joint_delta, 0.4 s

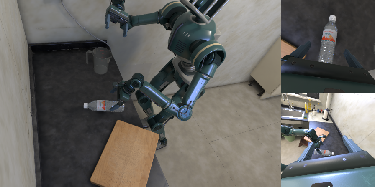R joints 63 22 -28 103 84 -73 142, 499 -4 424, 28 90 -33, 90 -12 42, 92. L joints 33 30 -30 105 -143 86 21, 541 174 98, 48 -20 -85, -27 -96 7, 110. Torso joints 382. Camera 817 872 999, -37 -58 -73, -92 35 19

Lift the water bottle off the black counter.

R502499500499501499500500 L644438412320558622490496 T499
